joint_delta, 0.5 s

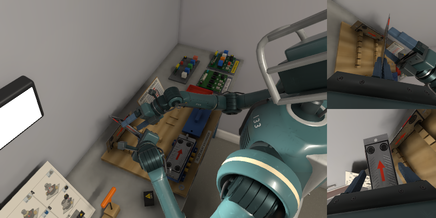R joints 45 5 -50 92 -148 65 79, 545 110 195, 52 58 -63, -13 -67 -73, 91. L joints 8 19 -6 128 -139 74 40, 473 139 201, 66 -53 -54, -4 -74 68, 3. Torso joints 505. Base. Camera 69 565 946, 41 -57 -71, -80 -60 2

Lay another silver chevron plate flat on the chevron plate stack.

R501496499490500493497462 L498500501501500496498497 B500500500
